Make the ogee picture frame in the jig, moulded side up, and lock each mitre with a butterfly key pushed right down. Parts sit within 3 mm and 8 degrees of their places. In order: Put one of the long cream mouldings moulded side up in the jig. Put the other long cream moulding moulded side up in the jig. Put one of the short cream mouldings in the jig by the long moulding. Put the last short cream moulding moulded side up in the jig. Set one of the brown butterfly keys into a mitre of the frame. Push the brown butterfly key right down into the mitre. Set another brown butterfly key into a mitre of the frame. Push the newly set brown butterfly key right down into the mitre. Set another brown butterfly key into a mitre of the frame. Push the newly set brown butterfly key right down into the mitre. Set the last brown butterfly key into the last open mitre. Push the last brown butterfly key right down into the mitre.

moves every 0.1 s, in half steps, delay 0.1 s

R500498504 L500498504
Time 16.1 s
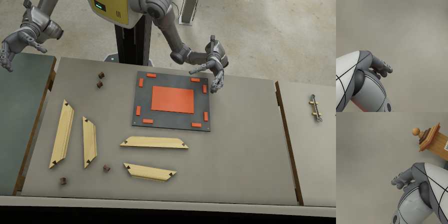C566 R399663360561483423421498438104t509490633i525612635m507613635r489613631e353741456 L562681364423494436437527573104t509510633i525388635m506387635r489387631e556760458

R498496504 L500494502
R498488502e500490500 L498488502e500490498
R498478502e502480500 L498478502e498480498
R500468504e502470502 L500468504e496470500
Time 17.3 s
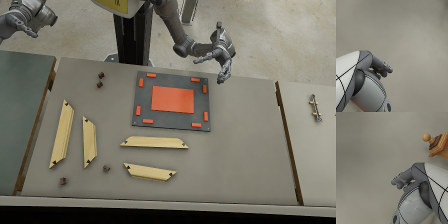C566 R399643360561483423421498438104t509490633i525612635m507613635r489613631e352722455 L562661364423494436437527573104t509510633i525388635m506387635r489387631e557742458

R498452504e500456498 L500454504e500456498
R500456504e502458500 L500456504e498458498
R500456504e500458500 L500454502e500458498
R500458504e500458500 L498456502e500458498
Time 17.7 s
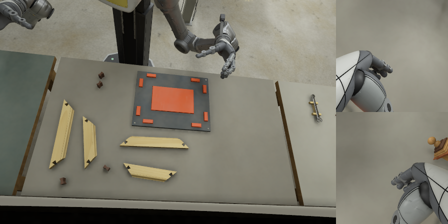C566 R399634360561483423421498438104t509490633i525612635m507613635r489613631e352713455 L562652364423494436437527573104t509510633i525388635m506387635r489387631e557733458

R498458504e500460500 L498458504e498460500
R498458504e502460500 L500456504e498460500
R500454504e500456498 L500454504e500456498
R500454504e500456498 L500454504e500456498
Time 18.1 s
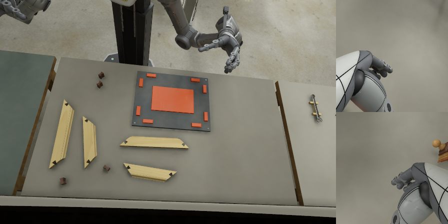C566 R399625360561483423421498438104t509490633i525612635m507613635r489613631e352704455 L562643364423494436437527573104t509510633i525388635m506387635r489387631e557724458

R500456502e500458500 L498456504e498458500
R498456502e500458500 L498454504e500458498
R498458504e500460500 L500458504e498458498
R498460504e500460502 L500458504e498460500
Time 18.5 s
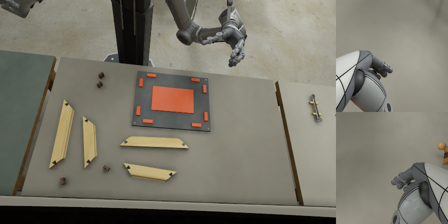C566 R399616360561483423421498438104t509490633i525612635m507613635r489613631e352695455 L562634364423494436437527573104t509510633i525388635m506387635r489387631e557715458

R500456504e500458500 L500456502e498458500
R500454504e502456500 L498454502e498456498
R500460504e502460504 L498460504e494458499
R498470504e503466510 L498468504e488464503
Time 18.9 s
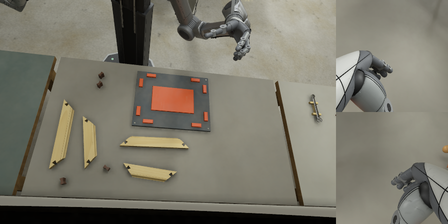C566 R399607360561483423421498438104t509490633i525612635m507613635r489613631e352686455 L562625364423494436437527573104t509510633i525388635m506387635r489387631e557706458

R498480504e501478506 L500478504e492476501
R498488504e502490502 L500488504e496490498
Re500498498 Le502498498
hold
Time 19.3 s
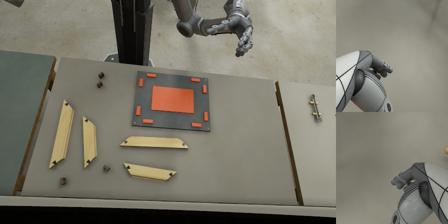C566 R399604360561483423422498438104t509490633i525612635m507613635r489613631e353681457 L562622364423494436437527573104t509510633i525388635m506387635r489387631e555701459

hold
hold
hold
B503493494
B508481483
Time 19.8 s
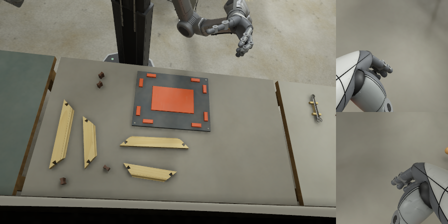C566 R399604360561483423421498438104t509490633i525612635m507613635r489613631e353681456 L562622364423494436437527573104t509510633i525388635m506387635r489387631e556701459

B513469472
B514467470
B511474477
hold
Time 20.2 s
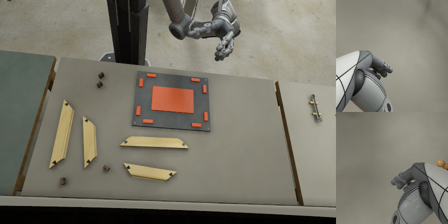C566 R378604365556483419417499444104t509490633i525612635m507613635r489613631e338681465 L541621358419494442442527577104t509510633i525388635m506387635r489387631e542701453

hold
hold
hold
hold
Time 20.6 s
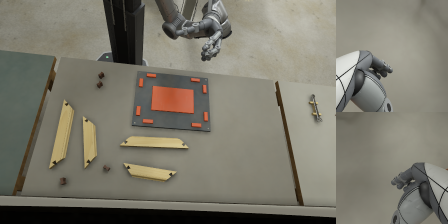C566 R375603368555483418417498445104t509490633i525612635m507613635r489613631e335681466 L537622357418494443443526578104t509510633i525388635m506387635r489387631e538701452

hold
hold
hold
hold
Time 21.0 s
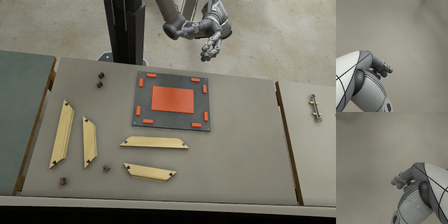C566 R372604367554483418416499445104t509490633i525612635m507613635r489613631e335681467 L534621357418494443444527578104t509510633i525388635m506387635r489387631e538701452

hold
hold
Li499500500m500503500
Li497500500m499521497r499514501
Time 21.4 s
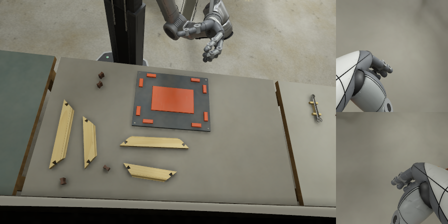C566 R374604367555483418417498445104t509490633i525612635m507613635r489613631e335681467 L536622357418494443444527578104t509510633i525388635m506387635r489387631e538701452

Li494500500m499551481r499542493
Li493500500m500559454r500565465
Lm501542451r501555446
Li497500500m501516465r502528452
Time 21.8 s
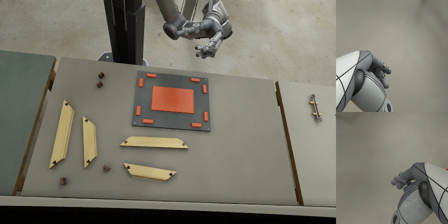C566 R373604367555483418417498445104t509490633i525612635m507613635r489613631e335681467 L536621357418494443444527578082t509510633i519388635m505437616r487430623e538701452

hold
Lm500501495r501501492
Lr500499495
hold
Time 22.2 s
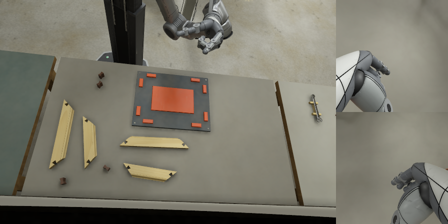C566 R374604367555483418417498445104t509490633i525612635m507613635r489613631e335681467 L536622357418494443444527578074t509510633i516388634m506453581r489458575e538701452

L498500500502502504500
L492502494504504508500
L488502488508506514500
L484504482510508520500
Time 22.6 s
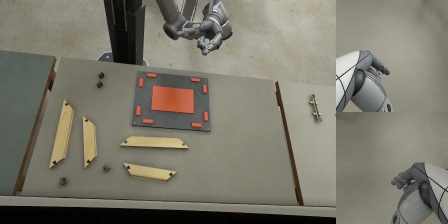C566 R374604367555483418417498445104t509490633i525612635m507613635r489613631e335681467 L535622356417492444444524579073t509510633i516388634m506453580r489457572e538701452

L480506476514510524500
L477510470518512528500
L473512464519512534500
L467514459523514538500
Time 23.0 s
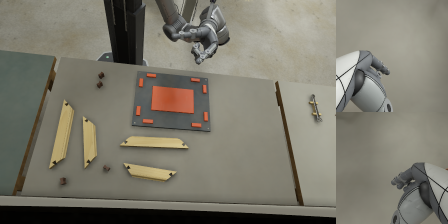C566 R374604367555483418417498445104t509490633i525612635m507613635r489613631e335681467 L531623351416483449447506585073t509510633i516388634m506453580r489457572e537701449

L459516455527516542500
L455518451529516544500
L449522445533516547500
L443526441537518551500
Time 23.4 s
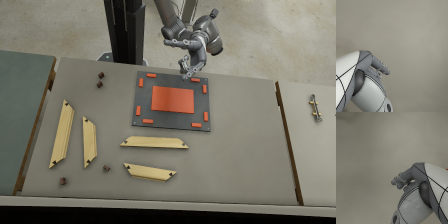C566 R374604367554483418417498445104t509490633i525612635m507613635r489613631e335681467 L523626341418466454460475588073t509510633i516388634m506453580r489457572e535701443

L437528441541518553500e489498460
L429532441545516553500e493496462
L423536441549516553500e491494460
L417540441551514555500e487494458
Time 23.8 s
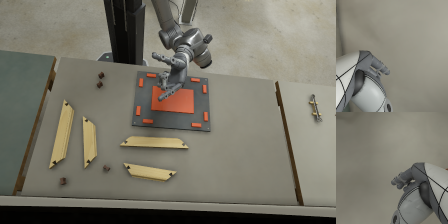C566 R374604367554483418417498445104t509490633i525612635m507613635r489613631e335681467 L511632327428450451488440579073t509510633i516388634m506453580r489457572e532701435

L411546443555512555500e487494456
L405550446559512553500e487494454
L401554452561510551500e485490452
L399556458563506547500e485488454
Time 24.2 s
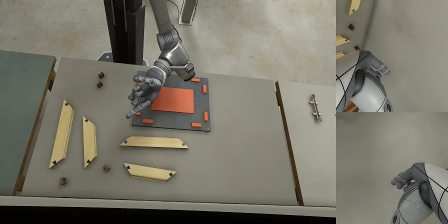C566 R374604367554483418417498445104t509490633i525612635m507613635r489613631e335681467 L493642314444446437524417550073t509510633i516388634m506453580r489457572e528701426

L395560464563504545500e483488452
L392564472563502543500e483488452
L394568480565498541500e483488454
L396568488565494537500e483484454
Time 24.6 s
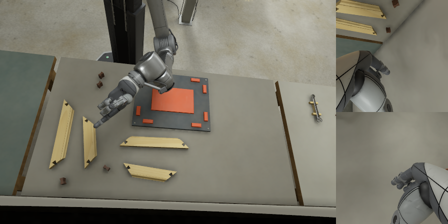C566 R374604367554483418417498445104t509490633i525612635m507613635r489613631e335681467 L471656304459462417555417510073t509510633i516388634m506453580r489457572e524699417

L398568496563492533500e481484454
L404568502563490531500e481482456
L408566508562486529500e481482456
L414566515558484525500e483482458
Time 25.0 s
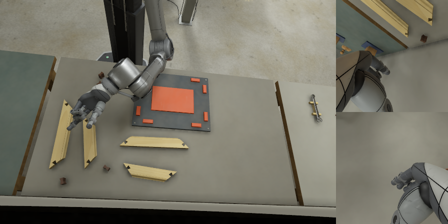C566 R374604367554483418417498445104t509490633i525612635m507613635r489613631e335681467 L451672302470494405575437480073t509510633i516388634m506453580r489457572e520696409

L422564521554482521500e483484460
L430560523552480519500e483482462
L436558523548480519500e483482466
L442556525544478517500e483482468
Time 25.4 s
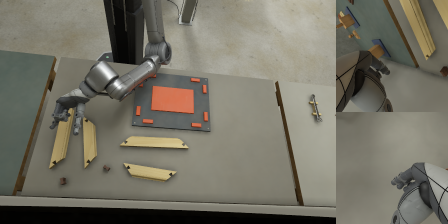C566 R374604367554483418417498445104t509490633i525612635m507613635r489613631e335681467 L434687305482528406587460471073t509510633i516388634m506453580r489457572e516693401

L450550525540476515500e483484470
L456546525536476513500e482484472
L462542523534478513500e484484474
L468538521530480511500e486486476
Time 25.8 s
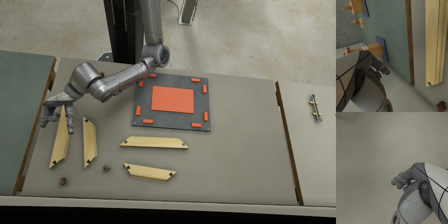C566 R373604367554483418417498445104t509490633i525612635m507613635r489613631e335681467 L424700309493553415595477479073t509510633i516388634m506453580r489457572e513690396

L472534520524480508500e488486478
L476528518520480508500e488488482
L482522516518482506500e488490484
L486520514516486506500e490492486
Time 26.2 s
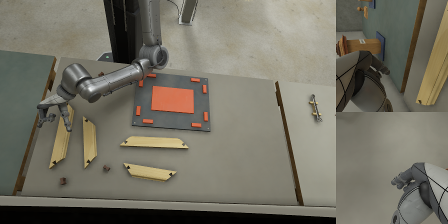C566 R373604367554483418417498445104t509490633i525612635m507613635r489613631e335681467 L418708313501567426599487490073t509510633i516388634m506453580r489457572e511688392

L488516512512490504500e492492488
L490512510508492504500e492494490
L494508508506494502500e494496494
L498502504502496502500e494496496
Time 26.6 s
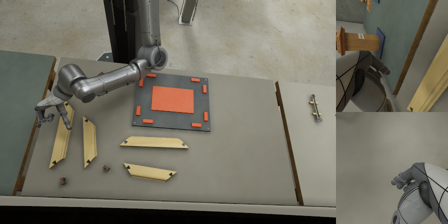C566 R373604367555483418417498445104t509490633i525612635m507613635r489613631e335681467 L415713316505574433600491498073t509510633i516388634m506453580r489457572e510686390

L500500504500498500500e496496496
L500498504e496498496
hold
hold
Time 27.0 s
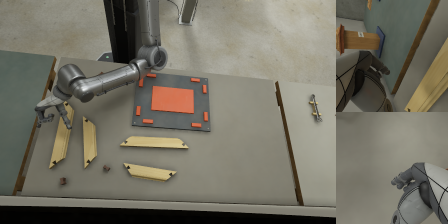C566 R374604367555483418417498445104t509490633i525612635m507613635r489613631e335681467 L415714316506575434600491500073t509510633i516388634m506453580r489457572e510686390

L500498502
hold
L500496504
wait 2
L500498504
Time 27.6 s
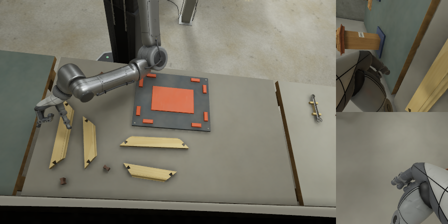C566 R373604367555483418417498445104t509490633i525612635m507613635r489613631e335681467 L415713316506575434600491500073t509510633i516388634m506453580r489457572e510686390

hold
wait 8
L500514502t501495501i500507501
L500532502t502491501i500511501
L500548504t502489501i500513501
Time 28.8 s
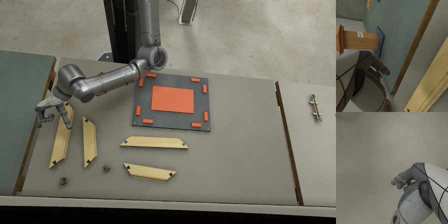C566 R373604367555483418417498445104t509490633i525612635m507613635r489613631e335681467 L415716316506575434600491500069t509507634i516392635m506453580r489457572e510686390

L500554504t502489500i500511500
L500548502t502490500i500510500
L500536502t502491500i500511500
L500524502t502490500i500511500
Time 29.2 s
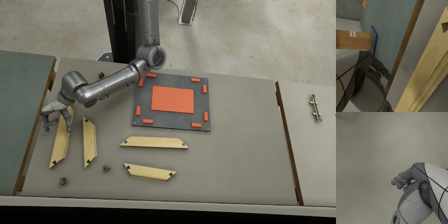C566 R373604367555483418417498445104t509490633i525612635m507613635r489613631e335681467 L415726316506575434600491500048t511494634i517407635m506453580r489457572e509689393

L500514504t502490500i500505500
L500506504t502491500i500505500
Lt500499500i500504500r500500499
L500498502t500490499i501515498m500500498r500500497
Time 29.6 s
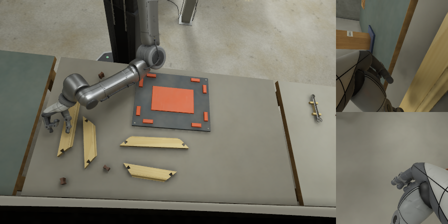C566 R373604367555483418417498445104t509490633i525612635m507613635r489613631e335681467 L415729316506575434600491500032t513483634i517415636m506453580r489457572e508690395

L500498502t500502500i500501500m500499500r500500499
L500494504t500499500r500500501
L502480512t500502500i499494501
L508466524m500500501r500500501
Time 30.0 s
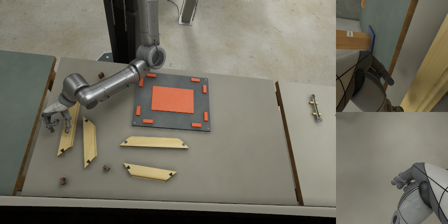C566 R373604367555483418417498445104t509490633i525612635m507613635r489613631e335681467 L415729317506575434600491500030t513482634i517419635m506453580r489457571e508690395

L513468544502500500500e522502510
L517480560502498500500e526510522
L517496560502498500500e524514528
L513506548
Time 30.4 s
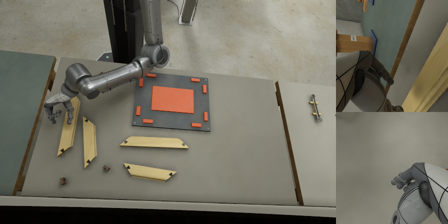C566 R374604367555483418417498445104t509490633i525612635m507613635r489613631e335681467 L418724326507575434600492500029t513481634i516418636m506453580r489457572e513692398

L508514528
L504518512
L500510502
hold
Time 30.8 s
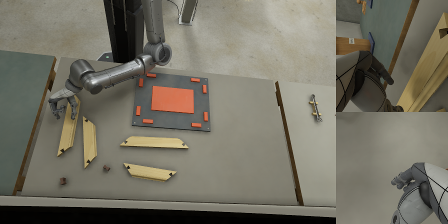C566 R373604367555483418417498445104t509490633i525612635m507613635r489613631e335681467 L419727331507575435600492501029t513481634i516418636m506453580r489457572e516694402

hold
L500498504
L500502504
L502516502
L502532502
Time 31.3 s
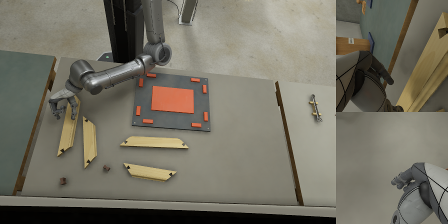C566 R373604367555483418417498445104t509490633i525612635m507613635r489613631e335681467 L419727331507576435600492501029t513481634i516418636m506453580r489457572e515694403

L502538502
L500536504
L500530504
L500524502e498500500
